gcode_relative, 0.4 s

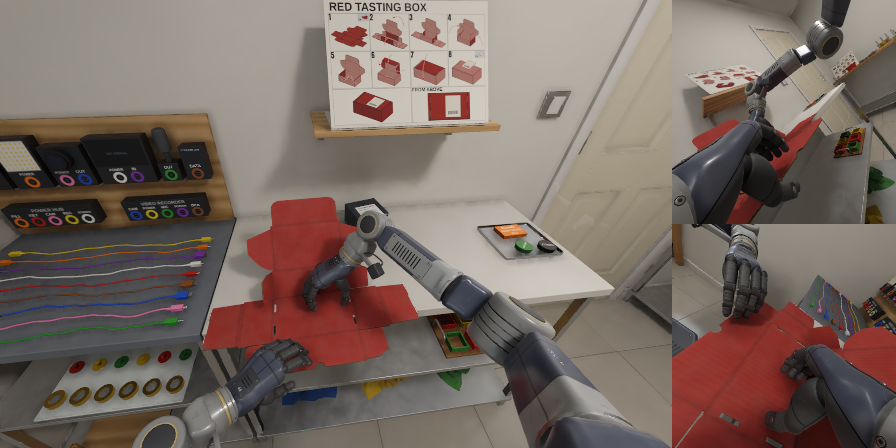R 552 -44 838, -7 1 -100, -5 100 1, 60, tips 15 9 125, 21 84 125, 4 83 125, -12 85 122, -28 87 109. L 392 35 830, 41 -55 -73, -43 59 -68, 43, tips 15 -18 125, 21 -76 125, 4 -76 125, -12 -77 122, -27 -79 109. Base. Head -7 36. Camera 115 -11 1397, 81 -10 -58, -12 -99 0

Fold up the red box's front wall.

T1 G91 G1 X-0.4 Y-0.1 Z0.2 A0.0 B0.0 C0.0 S59.7
T1 M100 (middle) -0.2 1.4 0.7
T2 G91 G1 X14.0 Y-6.8 Z-1.8 A0.0 B0.0 C0.0 S43.6
